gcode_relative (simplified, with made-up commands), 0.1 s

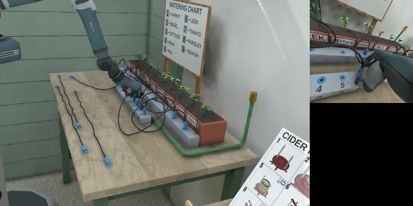R 478 -440 874, 34 8 -94, 29 -96 2, 2, tips 18 34 106, 19 58 108, 7 45 62. Base. Camera -662 -1162 1427, 81 43 -39, 49 -87 6

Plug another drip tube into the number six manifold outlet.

G91 G1 X-0.6 Y0.1 Z-0.4 A0.0 B0.0 C0.0 S0.0
M100 (thumb) 0.1 1.0 -0.6
M100 (index) 0.5 -1.0 -0.6
